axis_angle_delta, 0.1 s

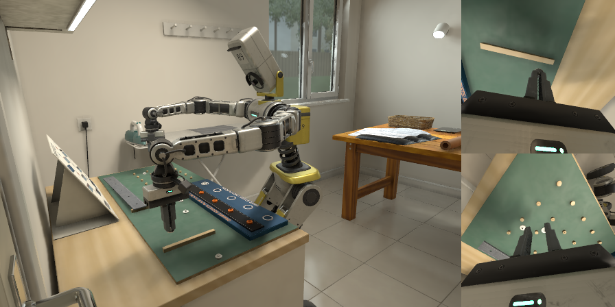R 570 -230 901, 0 0 -100, -99 16 0, 27. L 518 483 868, 0 0 -100, 93 36 0, 5. Base. Camera 503 1207 1245, -21 -94 -25, -97 23 -4

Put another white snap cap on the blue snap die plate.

right position: 0.0 0.0 0.0
left position: 0.0 0.0 1.2; gripper: 0.0
base: 0.0 0.0 0.0
